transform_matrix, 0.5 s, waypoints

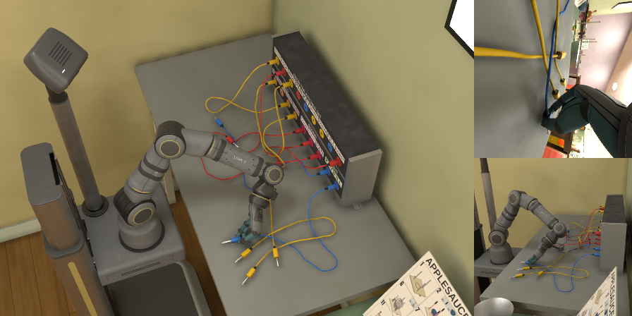R 326 -196 12, -71 7 -71, -11 -99 0, 2, tips 13 29 104, 14 50 105, 5 36 60. Base. Camera 9 -1135 1580, 20 61 -77, 94 -34 -2
matrix: 0.701 -0.107 -0.705 0.326 -0.079 -0.994 0.072 -0.196 -0.709 0.005 -0.705 0.012; gripper: 0.002; thumb: 0.013 0.029 0.104; index: 0.014 0.050 0.105; middle: 0.005 0.036 0.060
base: 0.000 0.000 0.000

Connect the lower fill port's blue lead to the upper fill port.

matrix: 0.693 0.133 -0.709 0.331 0.127 -0.990 -0.061 -0.194 -0.710 -0.048 -0.703 0.067; gripper: 0.000; thumb: 0.015 0.043 0.100; index: 0.015 0.037 0.101; middle: 0.005 0.036 0.055
